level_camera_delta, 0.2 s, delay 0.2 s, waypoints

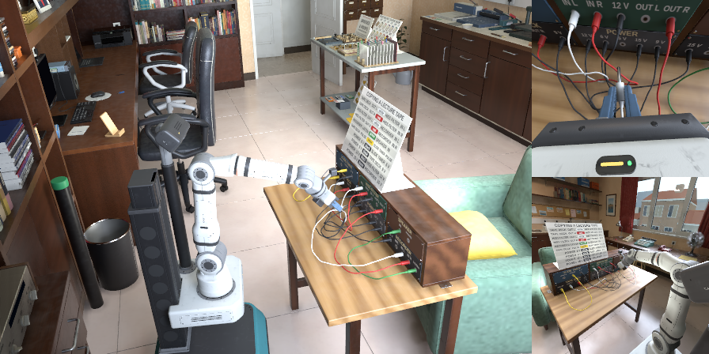R 214 983 1580, 57 77 28, 44 0 -90, 12. Camera 1862, -3 47 88, 100 7 0

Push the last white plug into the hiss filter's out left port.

R583496494500518500488
